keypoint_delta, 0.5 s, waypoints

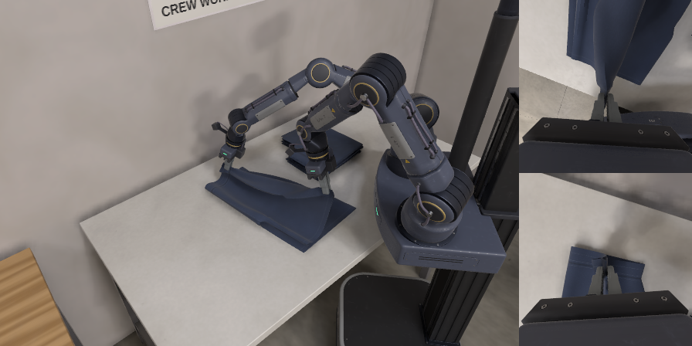R -161 899 1188, -27 95 15, 47 0 88, 7. L 173 808 927, 23 96 -13, 47 0 88, 5. Base. Camera 983, -3 62 78, 100 5 0

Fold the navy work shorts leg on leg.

R506502505496499499493500491 L507509509497499491501498500
